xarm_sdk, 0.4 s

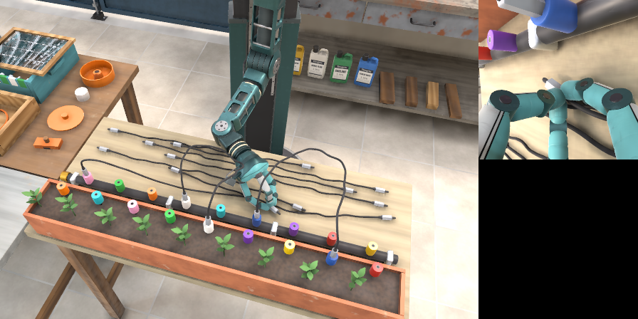R 493 6 29, 60 48 -64, -59 -27 -76, 0, tips 0 -1 146, 10 6 151, -10 6 151. Base. Camera 1106 -78 982, -63 0 -78, 0 100 0
arm.set_servo_cartesian([493.3, 5.8, 28.8, -130.2, 6.9, -57.1])
arm.set_gripper_position(0)
arm.move_thumb(0.0, -0.8, 146.4)
arm.move_index(10.2, 5.9, 151.2)
arm.move_middle(-9.7, 5.6, 151.0)
base.move(0.0, 0.0, 0.0)

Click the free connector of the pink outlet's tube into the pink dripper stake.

arm.set_servo_cartesian([404.0, 8.9, 32.9, -133.1, 25.0, -56.9])
arm.set_gripper_position(187)
arm.move_thumb(0.0, 16.9, 133.3)
arm.move_index(-25.4, -14.6, 118.7)
arm.move_middle(24.3, -14.4, 119.5)
